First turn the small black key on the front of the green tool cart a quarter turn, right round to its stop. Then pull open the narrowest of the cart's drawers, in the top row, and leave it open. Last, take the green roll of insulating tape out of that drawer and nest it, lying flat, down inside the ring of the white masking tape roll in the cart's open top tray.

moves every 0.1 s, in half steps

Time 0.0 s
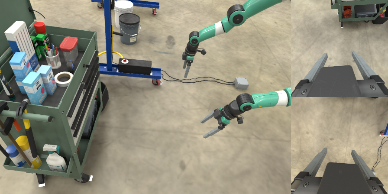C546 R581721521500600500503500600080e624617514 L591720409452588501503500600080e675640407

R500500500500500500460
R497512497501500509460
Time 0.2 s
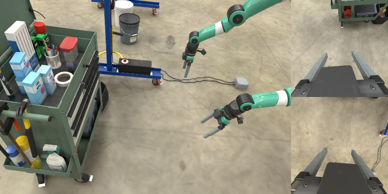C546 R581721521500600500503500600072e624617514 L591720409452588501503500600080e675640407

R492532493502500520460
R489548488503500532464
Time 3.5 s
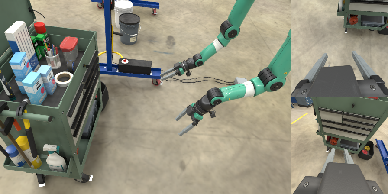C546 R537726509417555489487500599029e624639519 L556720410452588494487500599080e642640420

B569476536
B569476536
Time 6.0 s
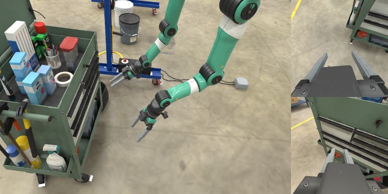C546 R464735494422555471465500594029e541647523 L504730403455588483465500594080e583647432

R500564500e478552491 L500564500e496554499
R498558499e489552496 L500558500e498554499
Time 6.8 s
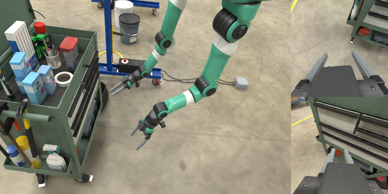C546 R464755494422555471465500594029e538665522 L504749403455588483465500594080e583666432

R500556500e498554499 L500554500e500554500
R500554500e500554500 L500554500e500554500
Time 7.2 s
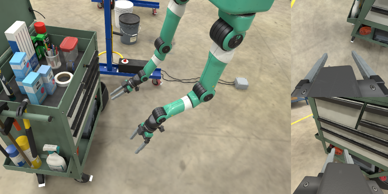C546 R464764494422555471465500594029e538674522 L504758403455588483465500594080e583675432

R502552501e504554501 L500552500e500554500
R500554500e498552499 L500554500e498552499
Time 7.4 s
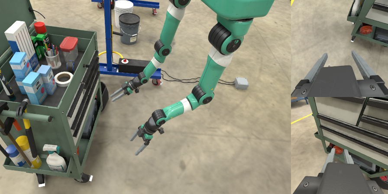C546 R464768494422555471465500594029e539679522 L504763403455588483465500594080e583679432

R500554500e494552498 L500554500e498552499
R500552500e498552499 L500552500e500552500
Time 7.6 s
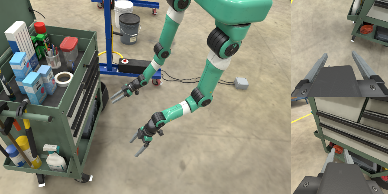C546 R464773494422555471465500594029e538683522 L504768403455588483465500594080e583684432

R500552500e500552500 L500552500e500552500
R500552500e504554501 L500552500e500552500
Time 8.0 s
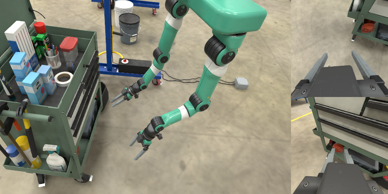C546 R464782494422555471465500594029e538692522 L504777403455588483465500594080e583693432

R500552500e506554502 L500550500e500554500
R500554500e500554500 L500554500e500554500
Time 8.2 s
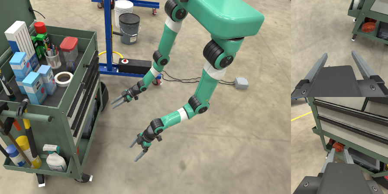C546 R464786494422555471465500594029e539697522 L504781403455588483465500594080e583697432

R500554500e498554499 L500554500e500554500
R500554500e500552500 L500554500e500554500
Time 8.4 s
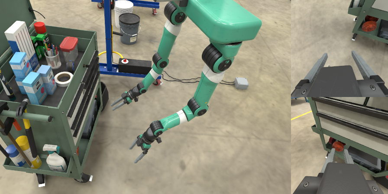C546 R464791494422555471465500594029e538701522 L504786403455588483465500594080e583702432

R500548500e513554504 L500548500e502554501
R500540500e530556511 L500540500e506554502
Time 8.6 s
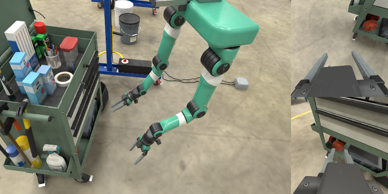C546 R464795494422555471465500594029e539706522 L504790403455588483465500594080e583706432

R500530500e526544510 L500528500e506542502
R500518500e515526505 L500518500e504526501
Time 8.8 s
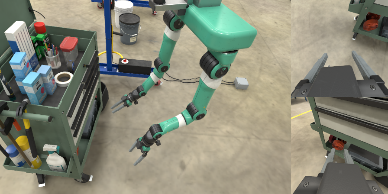C546 R464798494422555471465500594029e542711523 L504792403455588483465500594080e583711432

hold
hold
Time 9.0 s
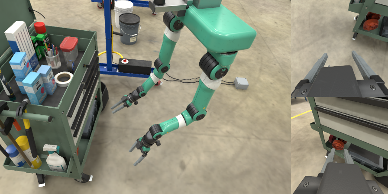C546 R464798494422555471465500594029e542712523 L504793403455588483465500594080e584712432

hold
hold
R490464512498506508500
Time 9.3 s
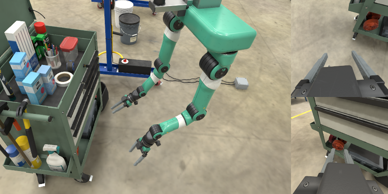C546 R464798494422555471465500594029e542712523 L504793403455588483465500594080e583712432

R482426524495512515500
R475392534493518523500
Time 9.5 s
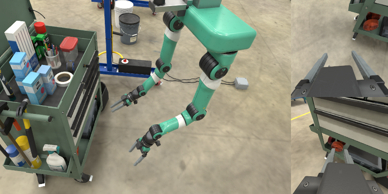C546 R463793495419552472468500595029e547712525 L504793402455588483465500594080e583712432

R471378539492520527500
R467370540493522529500
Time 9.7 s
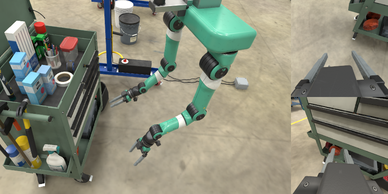C546 R461783499415546476473500596029e554712528 L504793403455588483465500594080e583712432

R467368540493522529500
R469368541495522530500
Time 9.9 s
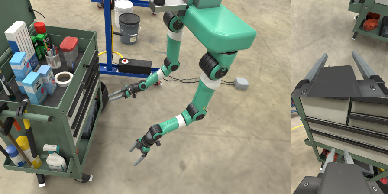C546 R458772502410538480479500598029e559711529 L504793403455588483465500594080e583712432

R469370541495522530500
R467368540497524529500
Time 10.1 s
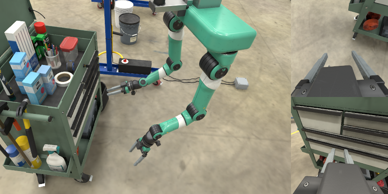C546 R455761505406530486485500599029e563710530 L504793403455588483465500594080e583712432

R467368540497524529500
R467368540497524529500
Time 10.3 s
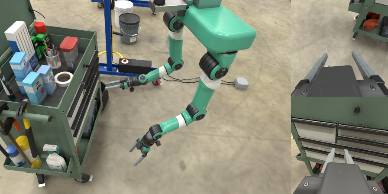C546 R452750509403523492492500600029e565710531 L504793403455588483465500594080e583712432

R465372539499522529500
R453380538500522527500
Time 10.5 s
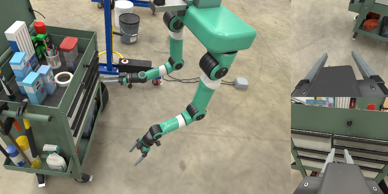C546 R449739512401515498498500600029e565710531 L504793403455588483465500594080e583712432

R436392537501518525500
R419418531500514519500
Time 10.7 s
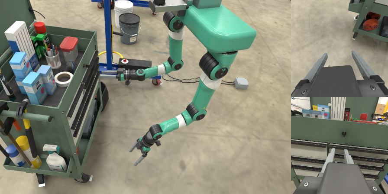C546 R445730515400507504504500600029e563710530 L504793403455588483465500594080e583712432

R410444527502510515500
R412470519
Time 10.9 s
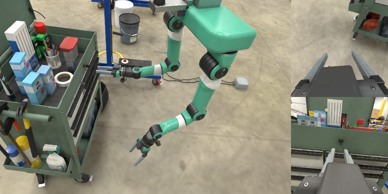C546 R437724518400502507507500600029e557711528 L504793403455588483465500594080e583712432

R419484512501504504500
R431494508
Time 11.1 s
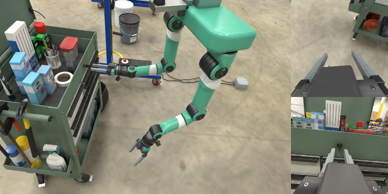C546 R430722519400500508508500600029e551712526 L504793403455588483465500594080e583712432

R444500506
R465502504
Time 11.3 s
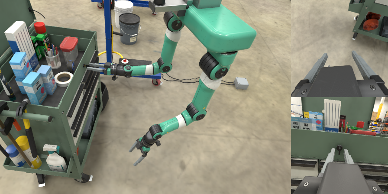C546 R424722520400500509509500600029e546712525 L504793403455588483465500594080e583712432

R482502503
hold
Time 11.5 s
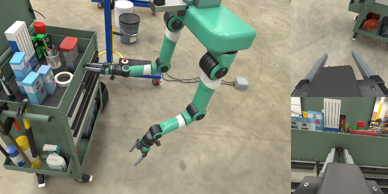C546 R422722520400500509509500600029e544712525 L504793403455588483465500594080e583712432

R500502500500500500472
hold
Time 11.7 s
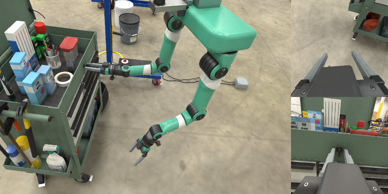C546 R422722520400500509509500600029e543712525 L504793403455588483465500594080e583712432

hold
hold
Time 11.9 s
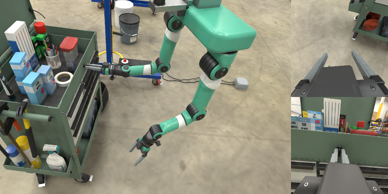C546 R422722520400500509509500600005e543712525 L504793403455588483465500594080e583712432

hold
hold
R500500500492500500500
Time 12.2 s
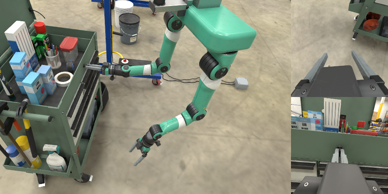C546 R422722520400500509509500600005e543712525 L504793402455588483465500594080e583712432

R500500500455502503500
R500500500410502508500
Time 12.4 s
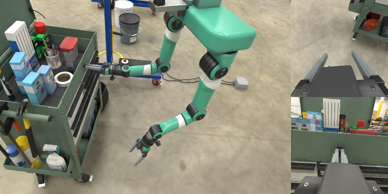C546 R422722520400500509509506599005e543712525 L504793403455588483465500594080e583712432

R499500502377502510500
R499500502365502510500
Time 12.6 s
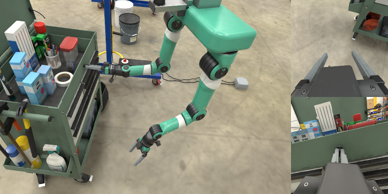C546 R422722520400500509508540591005e543712525 L504793403455588483465500594080e583712432

R499500502362502512500
R499500502360502511500
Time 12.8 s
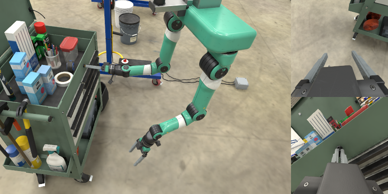C546 R422722520400500508506572569005e543712525 L504793402455588483465500594080e583712432

R501502503362502512500
R501502503371502510500
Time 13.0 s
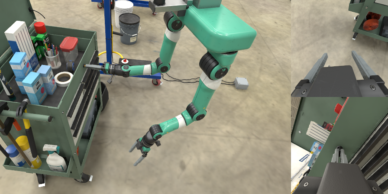C546 R422722519400500508503594534005e543712525 L504793402455588483465500594080e583712432

R501502504410502508500
R501502504451502504500
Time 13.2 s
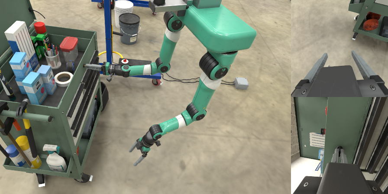C546 R422722519400500508500600502005e544712525 L504793402455588483465500594080e583712432

hold
hold
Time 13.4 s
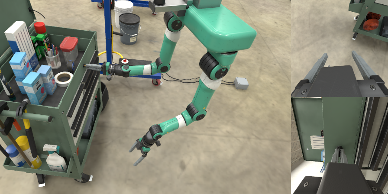C546 R422722519400500508500600496006e544712525 L504793402455588483465500594080e583712432

hold
R501504504498502499526
hold
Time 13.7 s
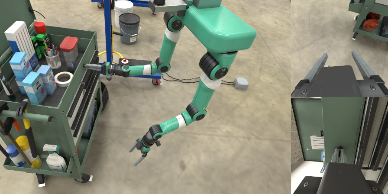C546 R422722519400500508500600496006e544712525 L504793402455588483465500594080e583712432

hold
R499502502
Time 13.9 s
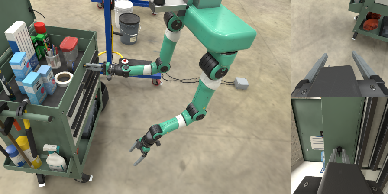C546 R422722520400500509500600495023e544712525 L504793403455588483465500594080e583712432

R498500499498500499500
hold
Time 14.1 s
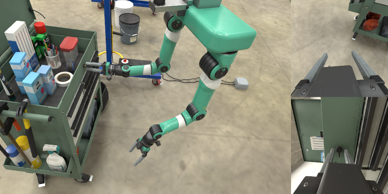C546 R422722520400501509500600495032e543712525 L504793403455588483465500594080e583712432

R504500495
R524502470502498501500
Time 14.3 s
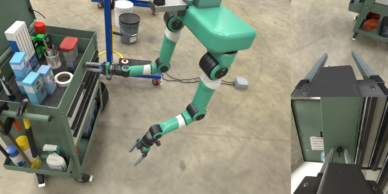C546 R422722520400501509500600495032e543712525 L504793403455588483465500594080e583712432

R544508438506494500500
R550524407506486500503
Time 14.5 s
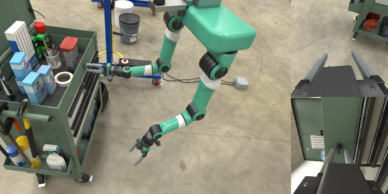C546 R425723516400501508500600496032e546712525 L504793403455588483465500594080e583712432

R541540389506480500500
R521558379504474501500
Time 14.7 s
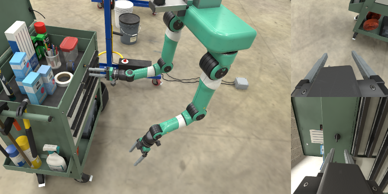C546 R429726507400501503501600498032e547712525 L504793403455588483465500594080e583712432

R505568376504470501500
R492574376502470501500
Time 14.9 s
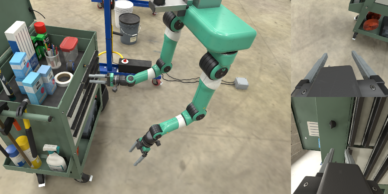C546 R430731497400500495500600499035e545712524 L504793403455588483465500594080e583712432

R480570383503470499500
R458554405501478498500
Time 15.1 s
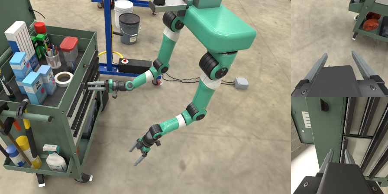C546 R429737486401500487500600500035e539711520 L504793403455588483465500594080e583712432

R439534433501484498500
R434516463
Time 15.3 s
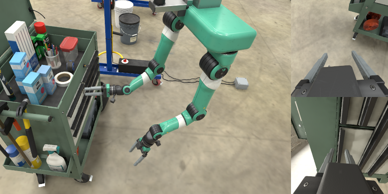C546 R425741480402500482500600500035e531709516 L504793403455588483465500594080e583712432

R443506480
R465502491
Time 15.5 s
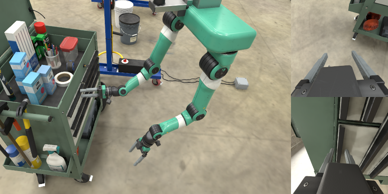C546 R419741477402500480500600500035e524707513 L504793403455588483465500594080e583712432

R482500497
hold
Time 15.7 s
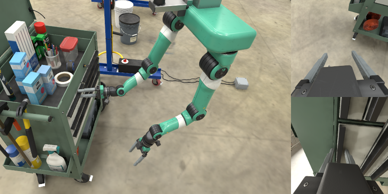C546 R417741477402500480500600500035e522706512 L504793403455588483465500594080e583712432

R499502502500500500465
hold
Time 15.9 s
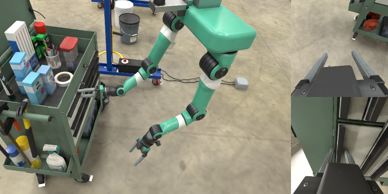C546 R417741477402500480500600500035e522706512 L504793403455588483465500594080e583712432

R500500500
hold
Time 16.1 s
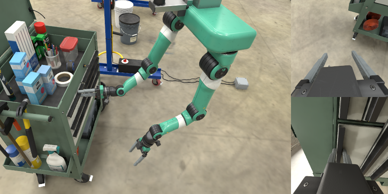C546 R417741477402500480500600500015e522706512 L504793403455588483465500594080e583712432

hold
hold
R503502499
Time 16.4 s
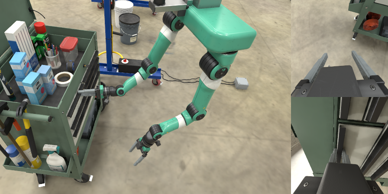C546 R417741477402500480500600500015e522706512 L504793403455588483465500594080e583712432

R521502498
R545502495
